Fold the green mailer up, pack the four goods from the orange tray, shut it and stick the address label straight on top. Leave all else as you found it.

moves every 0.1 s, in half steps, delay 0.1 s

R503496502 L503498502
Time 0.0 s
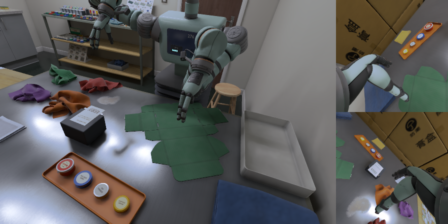C537 R431557439500600500458500409081t513490603i518589604m503590605e402522523 L517577355500600500542500591081t513510603i518411604m503410605e531591418

Le509504492
L502496501e522508485
Le530510480
Le528510479
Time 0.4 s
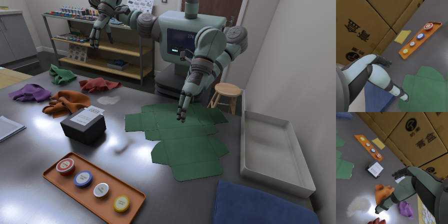C537 R431557439500600500458500409081t513490603i518589604m503590605e402522523 L516577355501600500542500591081t513510603i518411604m503410605e534593415

hold
hold
L503496502
hold
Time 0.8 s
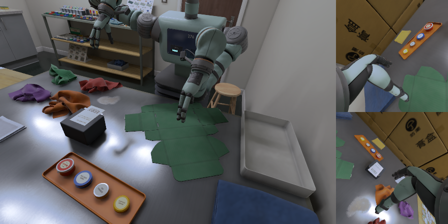C537 R431557439500600500458500409081t513490603i518589604m503590605e402522523 L517577355500600500542500591081t513510603i518411604m503410605e536593414

hold
B498499503
B492495513
B483488528
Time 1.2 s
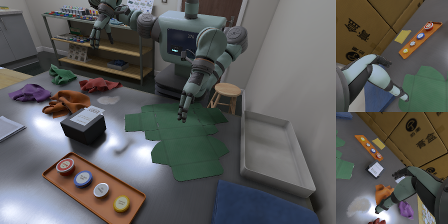C537 R432557438500600500459500409081t513490603i518589604m503590605e402522523 L518577356500600500541500591081t513510603i518411604m503410605e536593414

B474481543
B467475555
B463471563
B461470566
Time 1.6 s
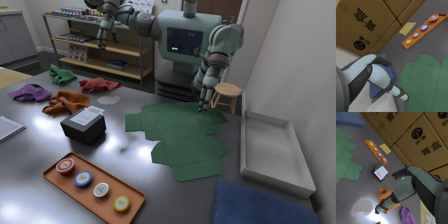C537 R439556441500600500475500403081t513490603i518589604m503590605e395521519 L538576374500600500525500597081t513510603i518411604m503410605e545593434

B462472563
B466475557
B473479547
B481486532
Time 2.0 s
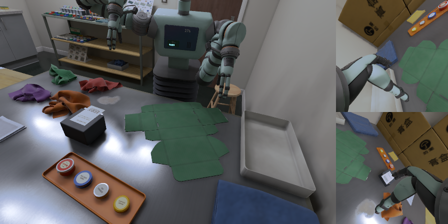C537 R445557443500600500492500400081t513490603i518589604m503590605e388522511 L554576395500600500508500600081t513510603i518411604m503410605e552593455

B491494515
hold
R507498495
hold
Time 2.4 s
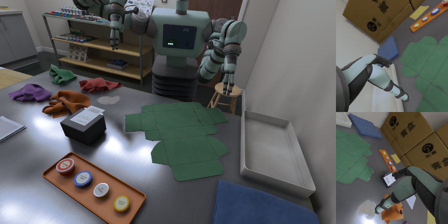C537 R447557442500600500495500400081t513490603i518589604m503590605e388522510 L557577397500600500505500600081t513510603i518411604m503410605e553594459

L499494506
hold
hold
hold
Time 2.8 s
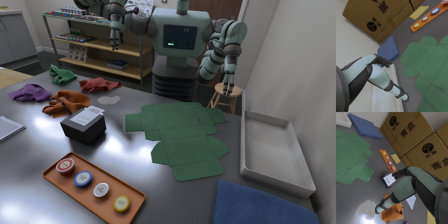C537 R446557443500600500495500400081t513490603i518589604m503590605e388522511 L557576398500600500505500600081t513510603i518411604m503410605e552593459

hold
L503496499
L499486497496500500500
L494468490488500500500
